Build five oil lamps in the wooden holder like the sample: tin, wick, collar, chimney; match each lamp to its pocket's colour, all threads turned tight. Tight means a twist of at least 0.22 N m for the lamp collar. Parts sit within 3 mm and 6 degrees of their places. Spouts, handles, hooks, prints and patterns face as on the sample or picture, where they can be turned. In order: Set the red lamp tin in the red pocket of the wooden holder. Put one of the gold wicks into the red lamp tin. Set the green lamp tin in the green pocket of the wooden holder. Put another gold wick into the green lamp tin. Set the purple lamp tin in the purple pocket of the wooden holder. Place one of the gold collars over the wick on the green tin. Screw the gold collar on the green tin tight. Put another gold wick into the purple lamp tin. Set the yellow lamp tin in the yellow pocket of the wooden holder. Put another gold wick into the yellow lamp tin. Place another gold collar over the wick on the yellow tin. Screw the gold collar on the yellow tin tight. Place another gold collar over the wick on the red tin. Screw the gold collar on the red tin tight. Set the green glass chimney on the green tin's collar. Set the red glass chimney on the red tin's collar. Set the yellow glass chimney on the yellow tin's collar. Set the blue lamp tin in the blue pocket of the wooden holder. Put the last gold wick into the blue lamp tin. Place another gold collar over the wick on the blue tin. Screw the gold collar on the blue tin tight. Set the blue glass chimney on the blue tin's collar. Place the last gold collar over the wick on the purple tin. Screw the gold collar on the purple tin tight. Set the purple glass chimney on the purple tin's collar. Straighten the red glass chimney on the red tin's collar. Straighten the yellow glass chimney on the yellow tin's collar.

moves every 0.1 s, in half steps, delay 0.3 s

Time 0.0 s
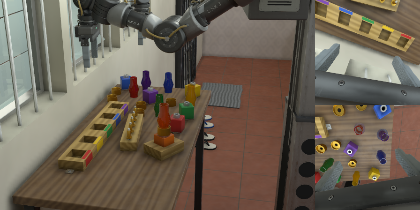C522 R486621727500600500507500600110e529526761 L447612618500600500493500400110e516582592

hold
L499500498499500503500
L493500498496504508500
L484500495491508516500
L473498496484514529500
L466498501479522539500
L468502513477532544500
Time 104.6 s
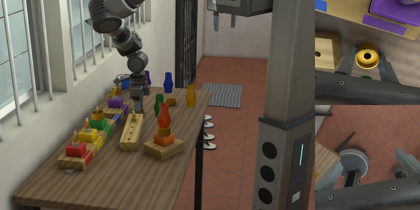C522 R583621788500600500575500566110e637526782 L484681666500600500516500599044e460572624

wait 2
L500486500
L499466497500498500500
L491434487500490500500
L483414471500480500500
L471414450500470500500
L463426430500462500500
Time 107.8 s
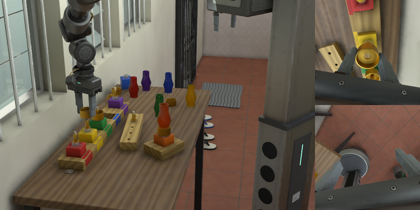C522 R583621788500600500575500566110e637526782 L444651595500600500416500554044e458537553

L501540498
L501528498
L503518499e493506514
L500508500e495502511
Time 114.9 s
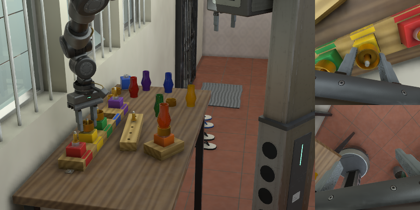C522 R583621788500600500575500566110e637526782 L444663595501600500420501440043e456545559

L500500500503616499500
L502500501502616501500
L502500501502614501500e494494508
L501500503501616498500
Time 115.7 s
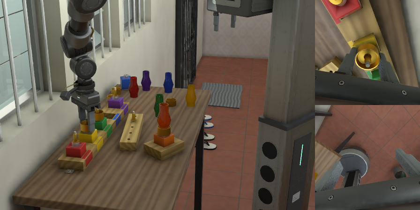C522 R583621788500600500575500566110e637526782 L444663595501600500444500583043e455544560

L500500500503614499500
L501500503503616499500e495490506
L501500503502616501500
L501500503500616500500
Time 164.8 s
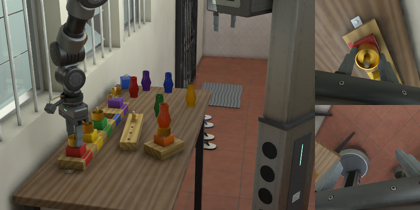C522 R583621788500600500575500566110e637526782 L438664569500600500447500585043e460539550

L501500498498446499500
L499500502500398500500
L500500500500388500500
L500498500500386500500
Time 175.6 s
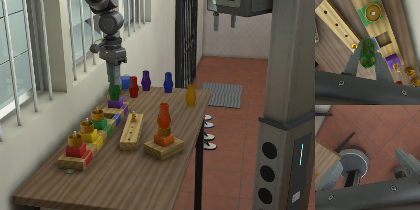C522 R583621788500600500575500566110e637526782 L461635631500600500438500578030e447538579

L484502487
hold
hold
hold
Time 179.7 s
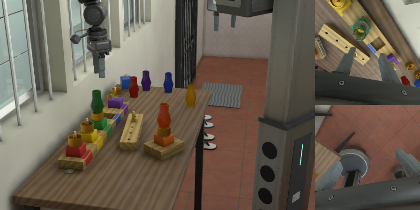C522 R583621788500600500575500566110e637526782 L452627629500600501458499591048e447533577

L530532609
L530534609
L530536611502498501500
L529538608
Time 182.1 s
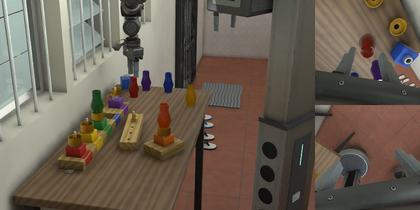C522 R583621788500600500575500566110e637526782 L475658722500600500454500589048e481558669

L500512500
L502508501
hold
hold
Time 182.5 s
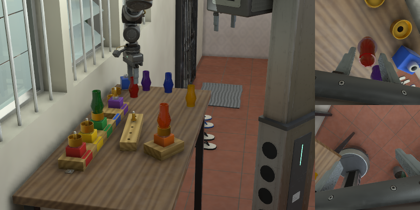C522 R583621788500600500575500566110e637526782 L475665722500600500454500589048e487563671

hold
hold
L498502499500500500490
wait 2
L499484497
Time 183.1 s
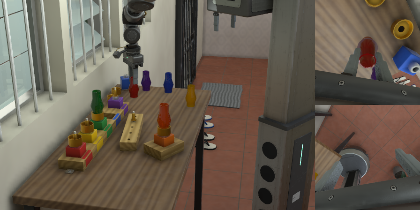C522 R583621788500600500575500566110e637526782 L475666722500600500454500589030e488563672

L502464492
L509438473500498500500
L518426446500496500500
L522426419500494500500
L527442402498492499500
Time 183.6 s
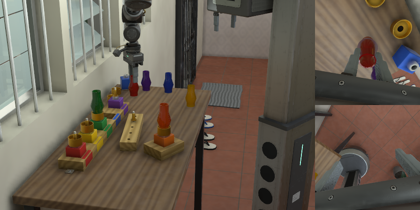C522 R583621788500600500575500566110e637526782 L475663721500600500454500589030e484561670

L524456389498492499500
L521464386498492499500e438478413
L516472383499490497500e444460420
L513476381499490497500e451464420
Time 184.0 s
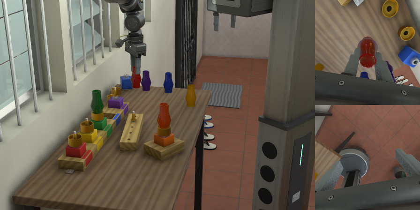C522 R583621788500600500575500566110e637526782 L480649707499600500451499587030e466554654

L508480377498490499500e457478411
L503482378498492499500
L496484379498492499500
L491486379498492499500
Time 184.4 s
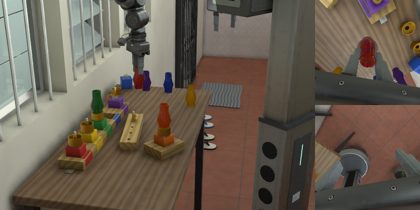C522 R583621788500600500575500566110e637526782 L483643684500600501445499584030e454548637

L486486381498492499500
L482486379498492499500
L477488381500490500500
L472490381500490500500
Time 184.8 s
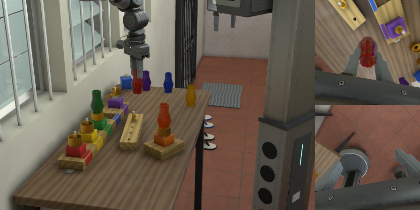C522 R583621788500600500575500566110e637526782 L483639663500600501441499581030e447546617

L469490384500492500500e514470364
L464490388500492500500e526470363
L458490392500492500500
L454492390498492499500
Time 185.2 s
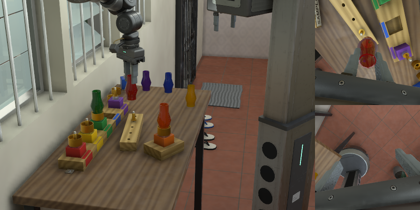C522 R583621788500600500575500566110e637526782 L478637635500600500435500576030e446543590

L449492392500492500500
L444494394499490502500
L439494398499490502500
L437494402500492500500
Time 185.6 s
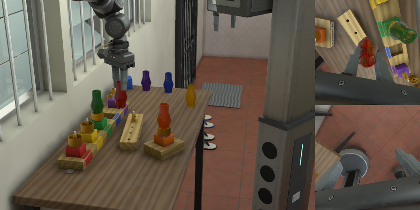C522 R583621788500600500575500566110e637526782 L470635613500600500431500573030e453536562

L430496403500492500500
L428498408500492500500
L425500413499492502500
L429502422499492502500
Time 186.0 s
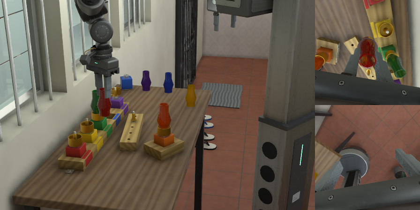C522 R583621788500600500575500566110e637526782 L458634591500600500427500568030e464529542

L446506446499494502500
L467508468500496500500
L484506487
hold
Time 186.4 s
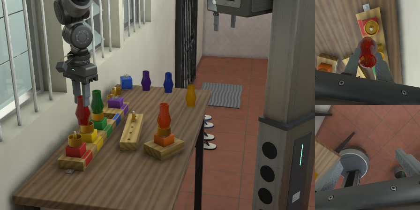C522 R583621788500600500575500566110e637526782 L445634575500600500424500565030e470525535

hold
hold
hold
L500508500
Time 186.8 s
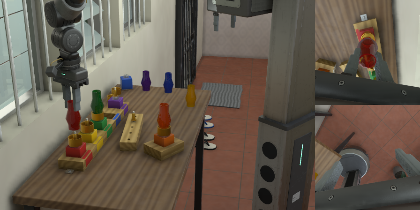C522 R583621788500600500575500566110e637526782 L438635569500600500422500563030e470525535

L499518502
L499526502
L500530500
L500528500
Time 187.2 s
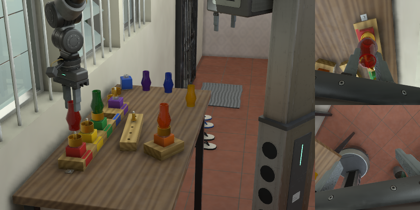C522 R583621788500600500575500566110e637526782 L438636569500600500422500563030e470525536

L500522500500502500500
L500516500500512500500
L502514501500526500500
L503512499500534500500
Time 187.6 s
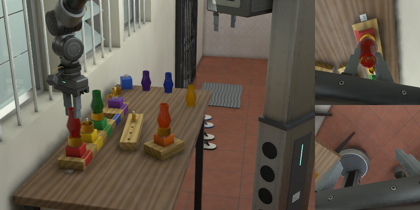C522 R583621788500600500575500566110e637526782 L438641570500600500422500563030e468527538

L502514501500534500500
L500514500500534500500
L500514500500532500500
L501508498500522500500
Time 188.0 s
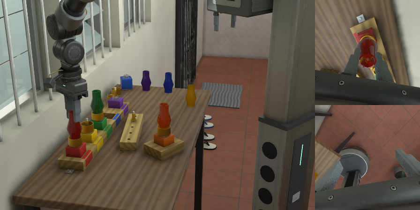C522 R583621788500600500575500566110e637526782 L438644570500600500432500574030e466528540

L501504498
hold
hold
L500504500498500499518
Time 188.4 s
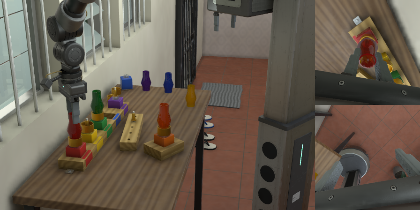C522 R583621788500600500575500566110e637526782 L438645570499600500449500586030e466529540

hold
hold
hold
L501500498
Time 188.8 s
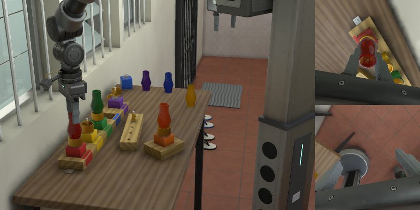C522 R583621788500600500575500566110e637526782 L438645570500600500449500586032e466529540

L501482498500500500500
L502460501
Re498500499 L507434508e527482469
L516424517500498500500
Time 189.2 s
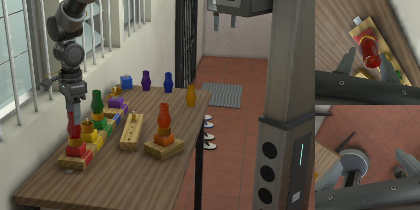C522 R583621788500600500575500566110e637526782 L438645569500600500449500586048e466529540

L537436543
L555454570
L568478588
L572494594
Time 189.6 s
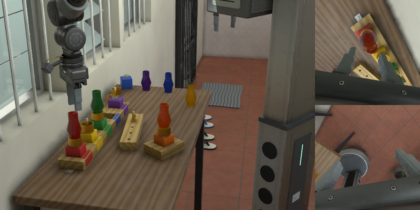C522 R583621788500600500575500566110e637527782 L440634571499600500449500586048e470525535

L575506596
L574510593500498500500e450528564
L575514591e443530579
L575516591501498498500
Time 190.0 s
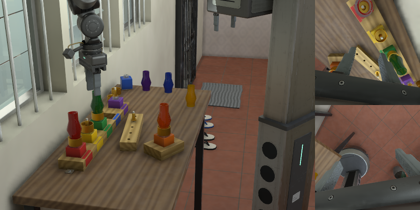C522 R583621788500600500575500566110e637526782 L454628590499600500449500586048e468526538

L573518595
L572518592
L572520592
L574522593e465550650
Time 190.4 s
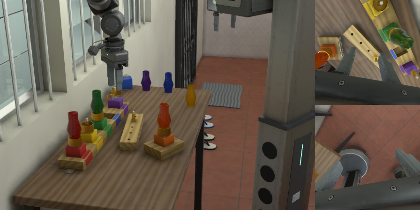C522 R583621788500600500575500566110e637526782 L469631608499600500448500585048e457533554

L577522592500498500500e474538668
L575522591e487526677
L574522593e504516683
L574524593e521520674
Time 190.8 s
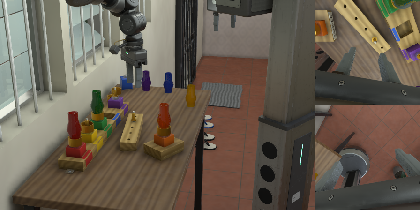C522 R583621788500600500575500566110e637526782 L484636627500600500448500585048e448543581

L572524592500498500500e537528655
L576524589e547524647
L575524591e558510643
L573526590e563512625
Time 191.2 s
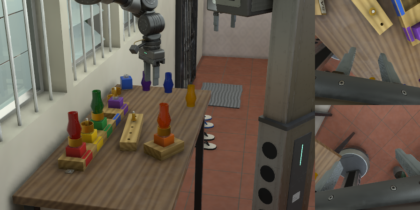C522 R583621788500600500575500566110e637526782 L499640646499600500447500585048e448548617

L572526592e568522606
L573526590501498498500e572526589
L573528590e573524581
L572530588
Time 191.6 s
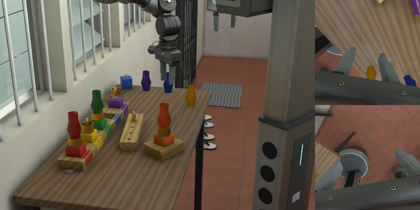C522 R583621788500600500575500566110e637526782 L512645662499600500446500584048e460552646

L568530583
L561530575
L544526555500498500500
L528520534
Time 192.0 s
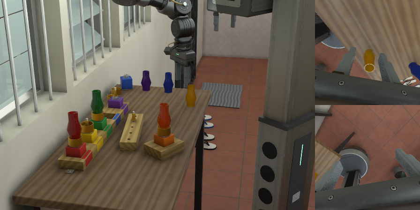C522 R583621788500600500575500566110e637526782 L529652683500600500446500584048e475557664

L511512514
hold
hold
hold
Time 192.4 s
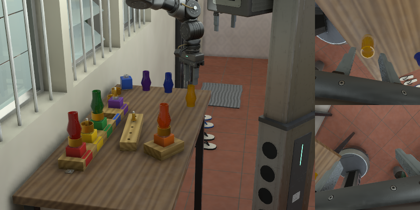C522 R583621788500600500575500566110e637526782 L537657694500600499445501583048e487562672

hold
L499508502502500501500
L499520502
L500532500
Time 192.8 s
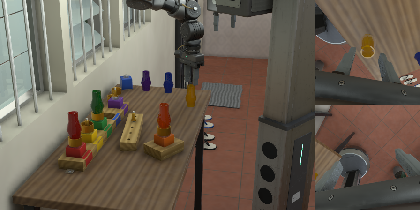C522 R583621788500600500575500566110e637526782 L537657693500600500445500583048e487562672

L500538500
L498532499
L500520500501500498475
L500510500
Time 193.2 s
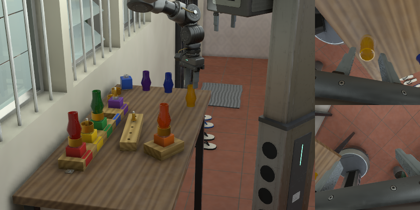C522 R583621788500600500575500566110e637526782 L537662694500600500445500583048e488564671

L501506498
hold
hold
hold
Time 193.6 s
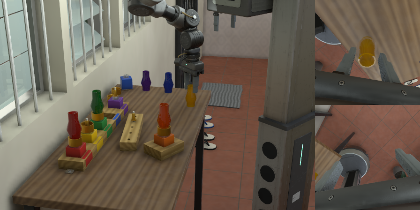C522 R583621788500600500575500566110e637526782 L537666694500600500445500583040e489568670

hold
L500500500500500500491
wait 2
L498484499
L498462495e490470511
L489436477
L478422455499498502500
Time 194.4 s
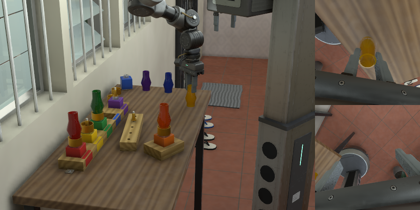C522 R583621788500600500575500566110e637526782 L537666694500600501445500583030e489568670

L464424433500494500500e445444481
L453440414498492499500e439440474
L445456405498492499500e434452458
L439464403498492499500e431468441
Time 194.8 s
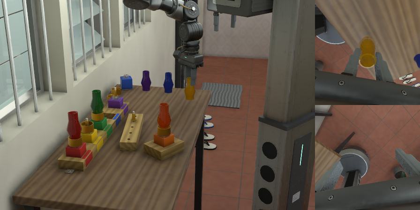C522 R583621788500600500575500566110e637526782 L535655690500600501444499583030e483560670

L435470403497492501500
L434476404499494502500
L430480407500494500500
L428482406500492500500
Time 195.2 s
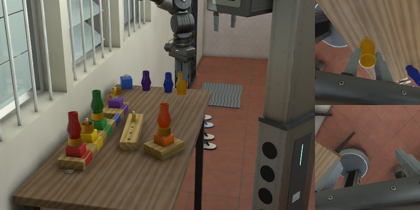C522 R583621788500600500575500566110e637526782 L526645674500600501440499580030e470551661

L427486410498492499500
L424486411500492500500
L421488411500492500500
L420488413499494502500
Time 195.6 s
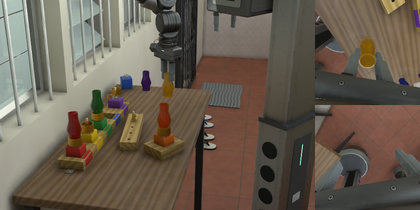C522 R583621788500600500575500566110e637526782 L513640655500600501437499577030e455547641

L417490416499494502500
L417490420500492500500
L414490421500492500500
L411490422499492502500
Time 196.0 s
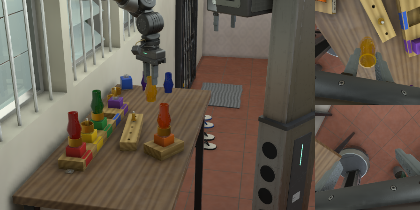C522 R583621788500600500575500566110e637526782 L495637634500600500432500573030e445543608

L411492427499492502500
L407494427500492500500
L405494430500494500500
L403494434499494502500
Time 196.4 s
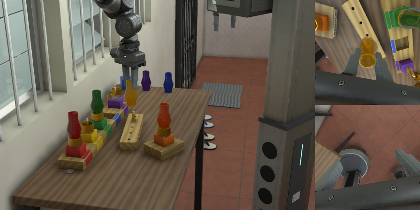C522 R583621788500600500575500566110e637526782 L477635618500600500428500570030e448536574

L407496440499492502500
L412498447499492502500
L436500463
L460502478500498500500
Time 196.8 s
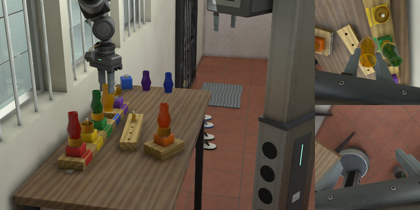C522 R583621788500600500575500566110e637526782 L458634604500600500425500566030e457531553

L482502491500498500500
hold
hold
L500500500
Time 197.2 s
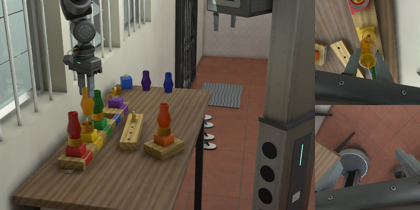C522 R583621788500600500575500566110e637526782 L444634596500600500422500563030e460530548

L500500500
L500506500
L502516501
L500524500
L500528500
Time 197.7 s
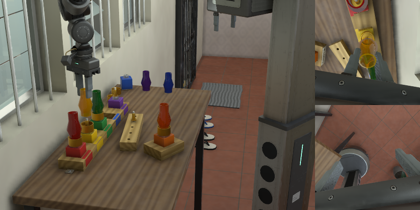C522 R583621788500600500575500566110e637526782 L443634595499600500422500563030e460530548

L500530500e487500518
L500526500e492502516
L499518502500508500500
L504516497499520497500
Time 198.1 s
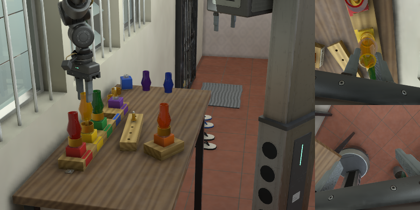C522 R583621788500600500575500566110e637526782 L443638595500600500422500563030e459531550

L500512500500530500500
L501514498500534500500
L500514500500536500500
L500514500500536500500
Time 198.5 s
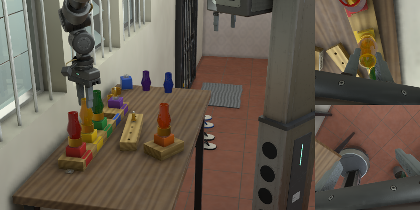C522 R583621788500600500575500566110e637526782 L443643595500600500426500567030e457532553

L500510500500528500500
L501506498
hold
hold
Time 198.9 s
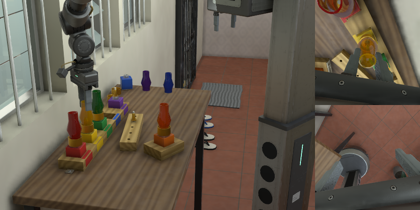C522 R583621788500600500575500566110e637526782 L443645595500600500444500583030e457532554

L501506498501500498518
hold
hold
L501506498498500499500
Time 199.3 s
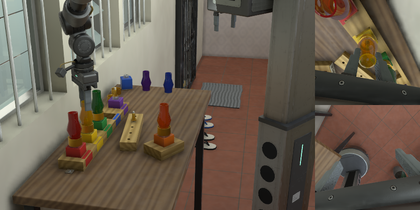C522 R583621788500600500575500566110e637526782 L443645595500600500449500586030e457532554

hold
L500504500
R504502502 L500494500
R515508505500498500500 L500478500
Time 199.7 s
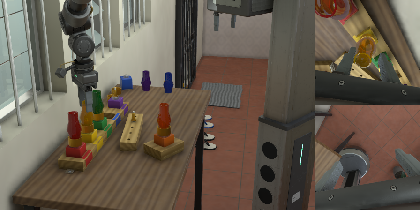C522 R583621788500600500575500566110e637526782 L444645595500600500449500586048e457532554

R538518513500496500500 L501456503501500503500
R564530521500494500500 L503434508
R581540525500494500500 L511432523500504500500
R589544529500494500500 L518446545500512500500
